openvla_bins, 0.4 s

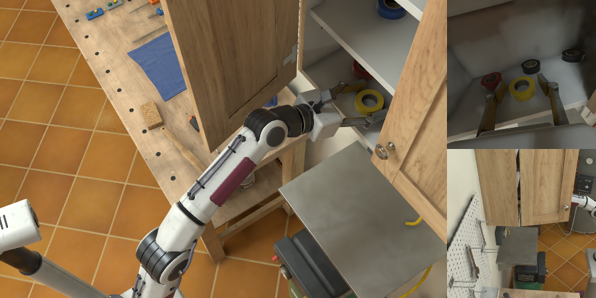R 331 -111 1043, 89 -26 38, 43 77 -48, 80. Camera 2350, -11 -48 -87

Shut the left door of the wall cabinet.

90 140 105 119 132 123 141
